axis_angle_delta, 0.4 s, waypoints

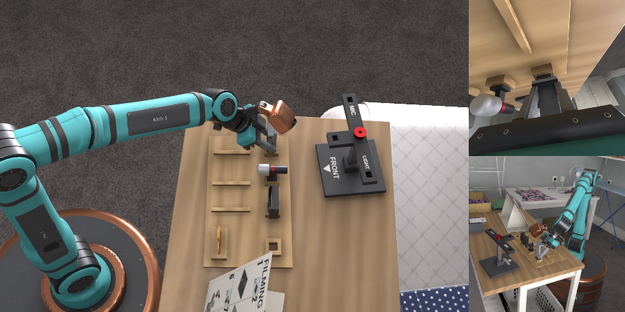R 666 213 57, 63 -8 -77, 13 99 0, 35. Camera 502 -669 1482, 4 51 -86, 99 -11 -2

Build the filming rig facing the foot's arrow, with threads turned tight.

position: 0.0 0.0 1.0; rotation: -0.86 -0.44 -0.25 0.4; gripper: 2.5
